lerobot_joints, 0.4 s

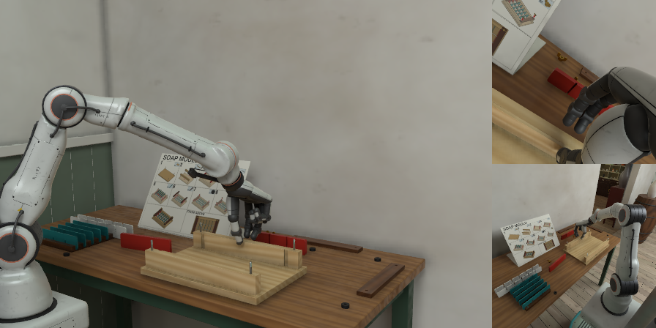R joints 40 17 100 29 45 -78, 602 -317 89, 4 1 -100, 100 -2 3, 33, tips 21 39 177, 34 94 178, 9 94 178, -14 58 92, -30 56 82. Torso joints 400. Base. Camera -674 -1200 558, 81 56 -16, 56 -83 -2
{"j1.pos": 40.4, "j2.pos": 16.7, "j3.pos": 100.4, "j4.pos": 29.1, "j5.pos": 44.8, "j6.pos": -77.8, "grip.pos": 25, "thumb_x.pos": 20.9, "thumb_y.pos": 38.8, "thumb_z.pos": 176.5, "index_x.pos": 33.7, "index_y.pos": 93.7, "index_z.pos": 178.2, "middle_x.pos": 8.6, "middle_y.pos": 93.5, "middle_z.pos": 178.0, "ring_x.pos": -14.1, "ring_y.pos": 57.7, "ring_z.pos": 91.9, "little_x.pos": -30.4, "little_y.pos": 56.0, "little_z.pos": 82.3, "t1.pos": 400.3, "forward.pos": 0.0, "left.pos": 0.0, "turn_left.pos": 0.0}

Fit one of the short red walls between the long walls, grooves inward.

{"j1.pos": 37.0, "j2.pos": 23.4, "j3.pos": 86.4, "j4.pos": 20.0, "j5.pos": 50.4, "j6.pos": -68.9, "grip.pos": 14, "thumb_x.pos": 22.5, "thumb_y.pos": 51.1, "thumb_z.pos": 174.1, "index_x.pos": 32.7, "index_y.pos": 86.0, "index_z.pos": 176.7, "middle_x.pos": 8.6, "middle_y.pos": 87.4, "middle_z.pos": 176.5, "ring_x.pos": -14.1, "ring_y.pos": 58.0, "ring_z.pos": 90.0, "little_x.pos": -29.5, "little_y.pos": 56.4, "little_z.pos": 81.6, "t1.pos": 400.2, "forward.pos": 0.0, "left.pos": 0.1, "turn_left.pos": 0.0}
